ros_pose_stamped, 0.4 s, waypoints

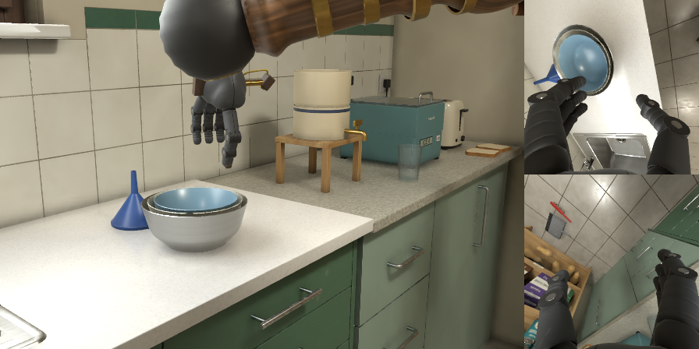R 698 -237 205, 0 0 -100, 0 100 0, 126, tips 0 -75 145, 23 74 147, 0 74 147, -23 74 147. L 510 569 231, 27 10 -96, -90 -33 -29, 74, tips 0 47 145, 23 -45 147, 0 -45 147, -23 -45 147. Camera -452 584 408, 97 -9 -23, -10 -100 0
right_pose: {position: {x: 0.6983, y: -0.2373, z: 0.2053}, orientation: {x: 0.000, y: 1.000, z: 0.000, w: 0.000}}
right_gripper: {position: 0.1261}
right_thumb: {thumb_x: 0.0000, thumb_y: -0.0753, thumb_z: 0.1451}
right_index: {index_x: 0.0230, index_y: 0.0736, index_z: 0.1467}
right_middle: {middle_x: 0.0000, middle_y: 0.0736, middle_z: 0.1467}
right_ring: {ring_x: -0.0230, ring_y: 0.0736, ring_z: 0.1467}
left_pose: {position: {x: 0.5104, y: 0.5693, z: 0.2307}, orientation: {x: -0.812, y: 0.565, z: -0.086, w: 0.119}}
left_gripper: {position: 0.0742}
left_thumb: {thumb_x: 0.0000, thumb_y: 0.0468, thumb_z: 0.1451}
left_index: {index_x: 0.0230, index_y: -0.0452, index_z: 0.1469}
left_middle: {middle_x: 0.0000, middle_y: -0.0452, middle_z: 0.1467}
left_ring: {ring_x: -0.0230, ring_y: -0.0450, ring_z: 0.1467}

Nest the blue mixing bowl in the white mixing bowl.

right_pose: {position: {x: 0.6992, y: -0.2377, z: 0.2045}, orientation: {x: 0.000, y: 1.000, z: 0.000, w: 0.000}}
left_pose: {position: {x: 0.5126, y: 0.5688, z: 0.2293}, orientation: {x: -0.811, y: 0.566, z: -0.085, w: 0.119}}
left_gripper: {position: 0.0750}
left_thumb: {thumb_x: 0.0000, thumb_y: 0.0468, thumb_z: 0.1450}
left_index: {index_x: 0.0230, index_y: -0.0456, index_z: 0.1469}
left_middle: {middle_x: 0.0000, middle_y: -0.0458, middle_z: 0.1463}
left_ring: {ring_x: -0.0230, ring_y: -0.0454, ring_z: 0.1467}
